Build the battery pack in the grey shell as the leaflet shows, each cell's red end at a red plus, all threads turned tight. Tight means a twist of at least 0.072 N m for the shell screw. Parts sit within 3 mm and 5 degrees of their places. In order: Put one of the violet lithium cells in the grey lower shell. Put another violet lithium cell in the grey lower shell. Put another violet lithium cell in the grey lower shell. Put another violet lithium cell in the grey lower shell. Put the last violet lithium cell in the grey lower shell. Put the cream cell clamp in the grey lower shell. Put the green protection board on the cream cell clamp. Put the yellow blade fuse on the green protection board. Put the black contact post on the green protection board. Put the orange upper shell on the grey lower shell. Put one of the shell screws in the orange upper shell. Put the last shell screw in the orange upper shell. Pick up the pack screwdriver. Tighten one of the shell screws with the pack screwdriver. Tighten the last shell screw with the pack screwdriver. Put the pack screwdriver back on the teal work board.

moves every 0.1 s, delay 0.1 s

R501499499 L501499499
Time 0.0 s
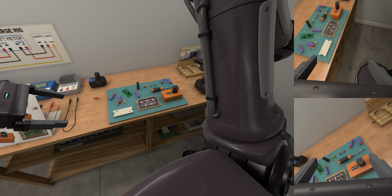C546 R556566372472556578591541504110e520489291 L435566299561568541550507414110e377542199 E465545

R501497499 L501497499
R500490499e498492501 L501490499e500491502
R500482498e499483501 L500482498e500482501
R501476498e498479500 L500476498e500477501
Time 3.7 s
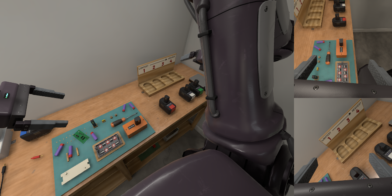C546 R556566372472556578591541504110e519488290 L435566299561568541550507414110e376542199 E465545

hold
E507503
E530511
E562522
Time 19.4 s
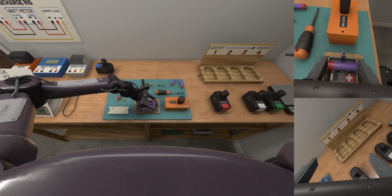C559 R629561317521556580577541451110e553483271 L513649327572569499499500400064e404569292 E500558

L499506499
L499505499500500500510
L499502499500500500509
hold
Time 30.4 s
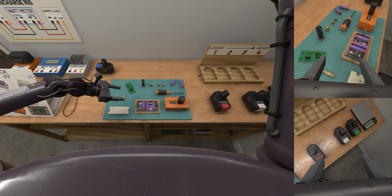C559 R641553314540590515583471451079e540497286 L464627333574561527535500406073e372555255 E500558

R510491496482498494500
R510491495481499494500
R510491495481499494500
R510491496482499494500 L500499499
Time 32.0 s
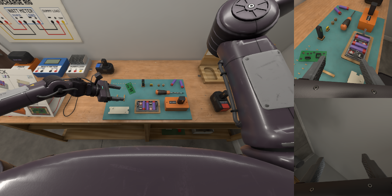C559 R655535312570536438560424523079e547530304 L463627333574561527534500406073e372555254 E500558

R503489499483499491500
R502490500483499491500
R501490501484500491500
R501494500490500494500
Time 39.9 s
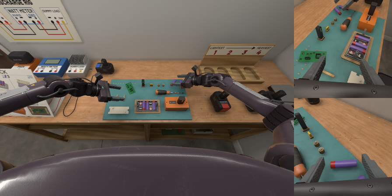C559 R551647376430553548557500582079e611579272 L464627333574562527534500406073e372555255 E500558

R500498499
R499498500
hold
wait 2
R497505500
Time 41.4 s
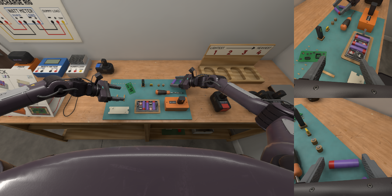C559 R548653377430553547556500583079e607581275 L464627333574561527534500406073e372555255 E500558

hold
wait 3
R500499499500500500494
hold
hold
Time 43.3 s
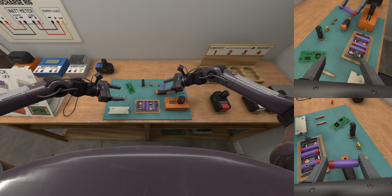C559 R521634347425563519524499597064e615571272 L464627333574561527534500406073e372555255 E500558

R464504458499489497500
R466507460499489496500
R473516468499489496500
R482524478499490497500
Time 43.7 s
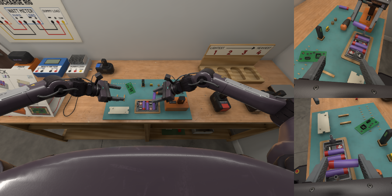C558 R507638330427568506507500600064e611574276 L464627333574561527534500406073e373555255 E500558

R492524488500493498500
R498519495500496499500
R501510498
hold
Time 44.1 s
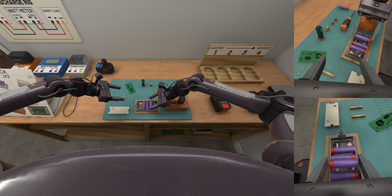C559 R504646327428569500500501600064e608577278 L464627333574561527534500406073e372555255 E500558

hold
hold
R501504500
R501508500
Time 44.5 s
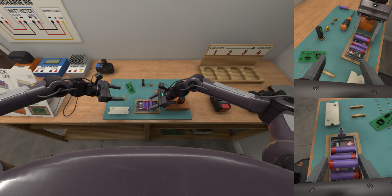C559 R504647328428569500500500600064e608577278 L464627333574561527534500406073e372555255 E500558

R500508499
R500506498
R501506498
R501505499501500500510
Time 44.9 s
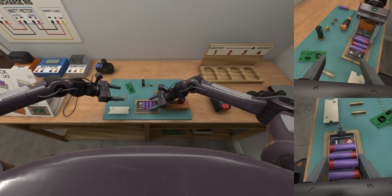C559 R504651327428569500500500600064e607578278 L464627333574561527534500406073e373555255 E500558

R501503499501500500509
hold
hold
hold
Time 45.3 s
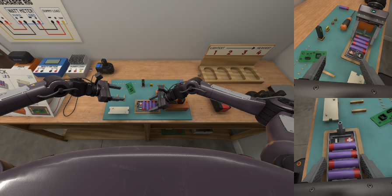C559 R504652327428569500500500600073e607579278 L464627333574561527534500406073e372555255 E500558

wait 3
R500491500500501500500
R500484500500503500500
R501482500500508500500
R501484501500514500500
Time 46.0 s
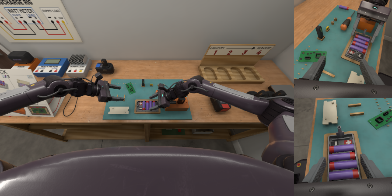C559 R504646328428570505506500600073e609577276 L464627333574561527534500406073e373555255 E500558

R504486504500517500500
R506489507500518500506
R509493510500519500500
R511496511500519500500
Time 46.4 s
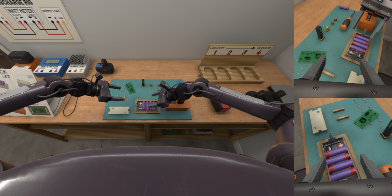C558 R507642331432570524533500594073e613577271 L464627333574561527534500406073e372555255 E500558

R513496512500519500500
R513497512500519501500
R514498513501519501500
R515499513501518500500
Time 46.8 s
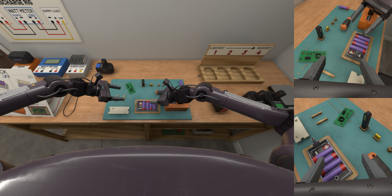C559 R512641337442569542559500581079e616577267 L464627333574561527534500406073e372555255 E500558

R515499513500518500500
R516500513500519500500
R516500513500519500500
R516499513500519500500
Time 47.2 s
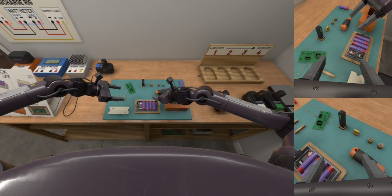C559 R519641343456570557579500561079e616579265 L464627333574561527534500406073e372555255 E500558

R516499513500519500500
R516499512501519499500
R516499512501519499500
R516500512500518500500
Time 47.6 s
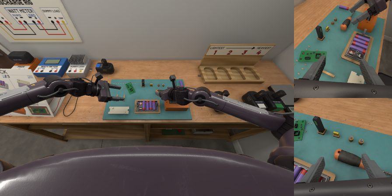C558 R526641349475569567593500536079e614581266 L464627333574561527534500406073e372555255 E500558

R517500512500518500500
R517499511500519500500
R516499511500519500500
R516499511500519500500
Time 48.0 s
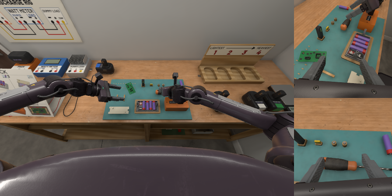C559 R533641355494570572600500508079e610585268 L464627333574561527534500406073e372555255 E500558

R517499510500519500500
R517500510500519500500
R517499510501519500500
R517499510501519500500
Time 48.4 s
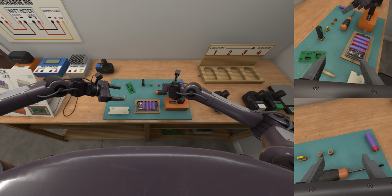C559 R541641360515569570598500479079e604590270 L464627333574561527534500406073e373555255 E500558

R517499510500518500500
R516499509500518500500
R516500508500519499500
R516499509500519499500
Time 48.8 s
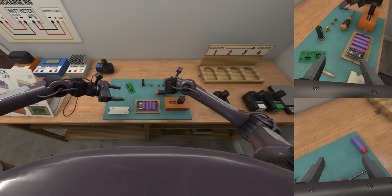C559 R548641364534569563588500452079e596597272 L464627333574561527534500406073e372555255 E500558

R516499509500519500500
R516499508500519500500
R516499508500518500500
R516499508501518500500
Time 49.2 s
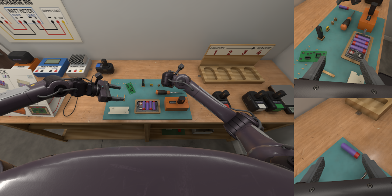C559 R555641369551570551571499429079e588599276 L464627333574561527534500406073e373555255 E500558

R516499508501519500500
R515500507500519500500
R513501506500519500500
R512503505500519500500
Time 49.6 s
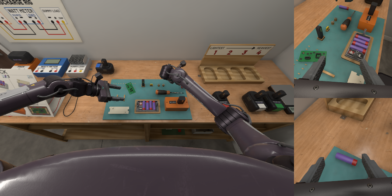C559 R561641372563570534548500412079e580598282 L464627333574561527534500406073e373555255 E500558

R511504504501518500500
R510506502501518500500
R507509499500518500500
R503511497500516500500
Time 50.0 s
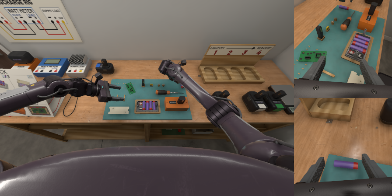C559 R564645374570569515521500402079e571596287 L464627333574561527534500406073e373555255 E500558

R501510496500512500500
R501507497500507500500
R501502498501503500500
hold
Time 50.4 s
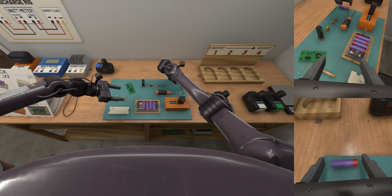C559 R565648373572569506508500400079e566594290 L464627333574561527534500406073e373555254 E500558

R501499498500500500500
hold
hold
hold
hold
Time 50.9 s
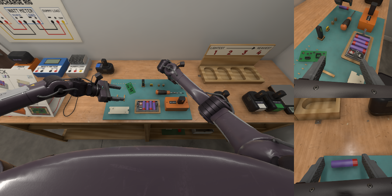C559 R565648373572569506508500400079e566594290 L464627333574561527534500406073e373555255 E500558

R502500498
hold
R502500499
hold
hold
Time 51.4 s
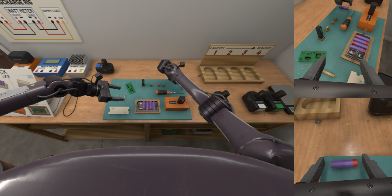C559 R565648373572569506508500400079e566594290 L464627333574561527534500406073e373555255 E500558

hold
R503504498
R504510497500500501500
R504511497
R503509498
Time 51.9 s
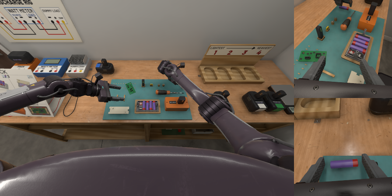C559 R566651373572570506508500400079e566595289 L464627333574561527534500406073e373555255 E500558

R501505498
hold
R501499499
R501499499500500500481
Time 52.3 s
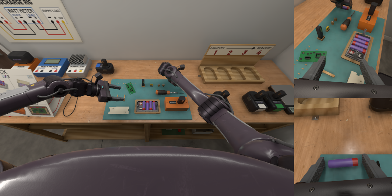C559 R566653372572570506508500400079e566595289 L464627333574561527534500406073e373555255 E500558

hold
hold
hold
hold
hold
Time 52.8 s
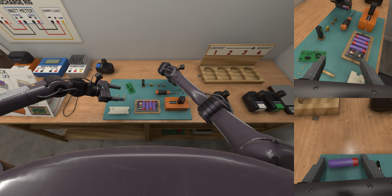C559 R566653373572570506508500400065e565595290 L464627333574561527534500406073e373555255 E500558

hold
hold
R502490498500500500494
R501480498500499500500
R496476497500494501500
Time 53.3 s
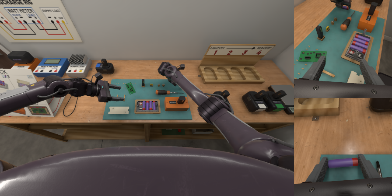C559 R566650372572569506509500400064e567595289 L464627333574561527534500406073e373555254 E500558

R491477495500489501500
R489483493499485501500
R486491492499482501500
R485497492499481501500
